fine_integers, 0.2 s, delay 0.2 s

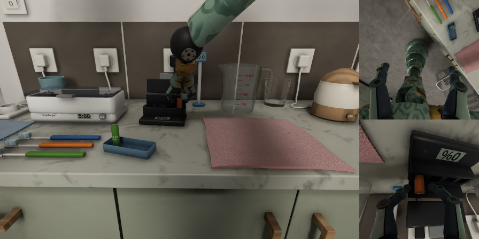R 465 -421 60, 46 -34 -82, 59 81 0, 25, tips 0 -18 97, 0 18 97. L 357 -31 352, 0 0 -100, 0 -100 0, 83, tips 0 50 96, 0 -49 97. Camera 101 -67 196, 67 -65 -35, -70 -72 0
46459,-42117,6007,7903,24198,-2542,2482,0,-1787,9667,0,1785,9708,35703,-3077,35208,-31393,-16,38,8320,0,4966,9636,0,-4932,9671

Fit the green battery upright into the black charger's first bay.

44490,-38648,9511,7906,24196,-2539,3579,0,-2336,9665,0,2337,9710,35662,-3088,35228,-31405,-18,20,8320,0,4966,9636,0,-4932,9671
